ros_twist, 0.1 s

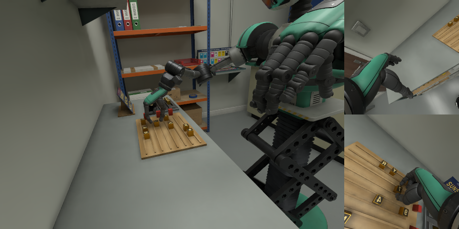R 587 -88 38, -1 1 -100, 100 5 -1, 15, tips 15 26 124, 15 68 126, 6 43 74, -10 40 66, -22 40 59. L 402 360 234, 0 0 -100, -100 0 0, 96, tips 15 12 123, 21 -106 124, 4 -106 125, -12 -107 122, -28 -104 102. Camera 623 563 317, -15 -91 -37, -98 19 -8

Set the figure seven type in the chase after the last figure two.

right_twist: {linear: {x: 0.000, y: 0.000, z: 0.000}, angular: {x: 0.00, y: 0.00, z: 0.00}}
right_gripper: {position: 0.015}
right_thumb: {thumb_x: 0.000, thumb_y: 0.000, thumb_z: 0.000}
right_index: {index_x: 0.000, index_y: 0.000, index_z: 0.000}
right_middle: {middle_x: 0.000, middle_y: 0.000, middle_z: 0.000}
right_ring: {ring_x: 0.000, ring_y: 0.000, ring_z: 0.000}
right_little: {little_x: 0.000, little_y: 0.000, little_z: 0.000}
left_twist: {linear: {x: 0.000, y: 0.000, z: 0.000}, angular: {x: 0.00, y: 0.00, z: 0.00}}
left_gripper: {position: 0.096}
left_thumb: {thumb_x: 0.000, thumb_y: 0.000, thumb_z: 0.000}
left_index: {index_x: 0.000, index_y: 0.000, index_z: 0.000}
left_middle: {middle_x: 0.000, middle_y: 0.000, middle_z: 0.000}
left_ring: {ring_x: 0.000, ring_y: 0.000, ring_z: 0.000}
left_little: {little_x: 0.000, little_y: 0.000, little_z: 0.000}
